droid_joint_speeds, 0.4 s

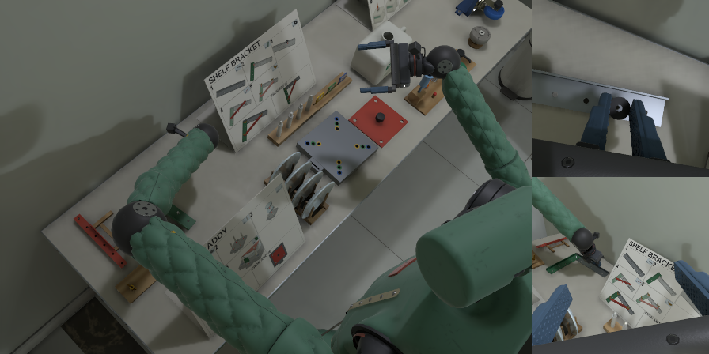R joints -16 40 35 129 94 -61 124, 575 -484 447, 72 63 -29, 69 -64 35, 110. L joints 80 6 -122 71 56 -53 -83, 896 -86 56, 47 7 -88, 14 -99 0, 21. Torso joints 895. Base. Camera 202 462 1649, 24 -38 -89, -72 -69 10

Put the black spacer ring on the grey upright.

[0.00, 0.00, 0.00, 0.00, 0.00, 0.00, 0.00, 0.00, -0.04, -0.02, 0.00, -0.05, 0.00, 0.02, -0.03, 1.00, 0.000, 0.000, 0.000, 0.000]
